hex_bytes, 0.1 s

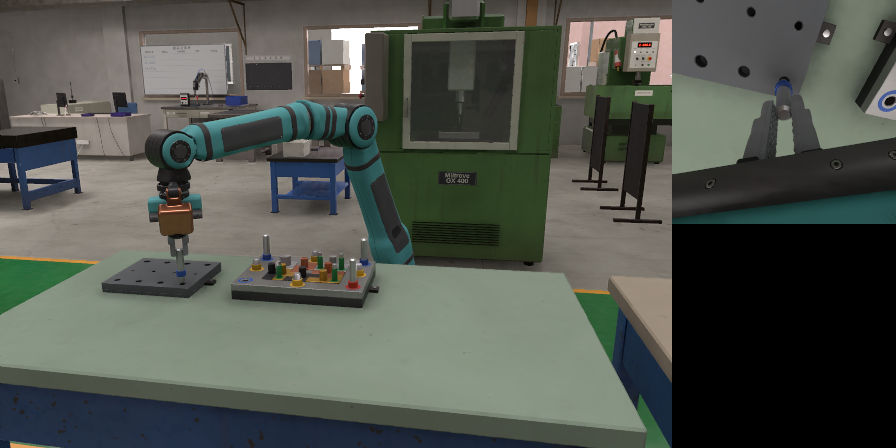R -354 377 1216, 0 100 0, 96 0 27, 15. Camera 1331, 0 26 97, 100 1 0

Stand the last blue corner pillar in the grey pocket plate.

7BD8A17B0800800800FFF
